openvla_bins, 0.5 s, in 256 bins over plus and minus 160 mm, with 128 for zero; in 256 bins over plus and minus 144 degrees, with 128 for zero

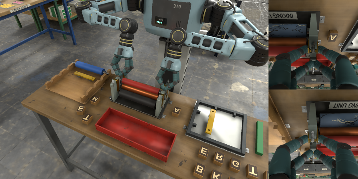R -66 -80 872, -19 93 32, 89 29 -34, 16, tips 19 -16 131, 19 16 131, -19 8 128, -19 -8 128. L 139 -12 794, -19 93 32, 89 30 -33, 15, tips 19 15 131, 19 -17 131, -19 -4 127, -19 7 127. Base. Camera 1469, -1 -74 -67

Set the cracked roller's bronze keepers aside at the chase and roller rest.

128 124 125 128 128 128 1 128 132 126 128 123 126 128 124 126 128 132 125 128 124 124 128 128 128 1 128 133 131 128 121 132 128 121 132 128 135 132 128 128 128
